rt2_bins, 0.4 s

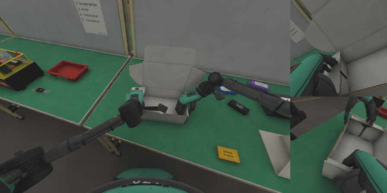R 399 -200 28, -35 -1 -94, 13 99 -6, 3, tips 15 38 123, 17 56 124, 4 57 124, -12 57 122, -28 56 109. L 432 22 80, 25 -7 -96, -97 -7 -25, 93, tips 15 3 124, 20 -104 124, 3 -106 124, -13 -94 121, -28 -95 106. Base. Head 0 46. Camera 113 1 529, 63 0 -77, 0 -100 0

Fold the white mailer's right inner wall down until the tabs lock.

0 128 128 119 140 142 127 255 128 128 128 128 128 127 128 128 128 128 128 128 128 128 128 128 128 128 128 128 128 45 128 130 129 128 126 128 128 128 128 128 123 128 128 125 126 128 128 128 128 128
